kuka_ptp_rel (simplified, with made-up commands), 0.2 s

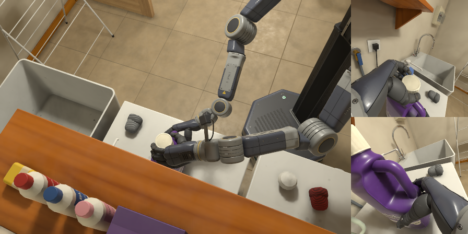R joints -16 52 -67 32 -31 -42 169, 706 109 91, 64 60 -48, 70 -72 3, 91, tips 15 -11 123, 20 96 125, 3 95 126, -13 93 122, -28 91 109. L joints 24 54 -32 61 57 -50 24, 732 140 282, 25 -73 -64, -97 -19 -16, 55, tips 19 -11 125, 21 -81 125, 4 -81 125, -13 -78 121, -28 -78 109. Torso joints 693. Camera 733 517 1214, -6 -43 -90, -92 37 -11

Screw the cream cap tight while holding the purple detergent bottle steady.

R: PTP_REL {A1 5.35, A2 -2.66, A3 -0.46, A4 8.28, A5 0.54, A6 -1.69, A7 -4.07}
R: GRIP(96.0)
R: SET_thumb({thumb_x -0.4, thumb_y -17.5, thumb_z -10.1})
R: SET_index({index_x -0.1, index_y 24.3, index_z -9.0})
R: SET_middle({middle_x 0.9, middle_y 22.3, middle_z -5.9})
R: SET_ring({ring_x 0.9, ring_y 20.2, ring_z -5.0})
R: SET_little({little_x -0.8, little_y 18.7, little_z -11.6})
L: PTP_REL {A1 0.70, A2 0.35, A3 -0.29, A4 6.19, A5 -6.63, A6 -2.72, A7 9.50}
L: GRIP(84.1)
L: SET_thumb({thumb_x -3.2, thumb_y 16.8, thumb_z -1.0})
L: SET_index({index_x 0.1, index_y -18.4, index_z -0.9})
L: SET_middle({middle_x 0.0, middle_y -13.1, middle_z 1.0})
L: SET_ring({ring_x 0.0, ring_y -16.0, ring_z 1.0})
L: SET_little({little_x 0.0, little_y -17.0, little_z -3.0})
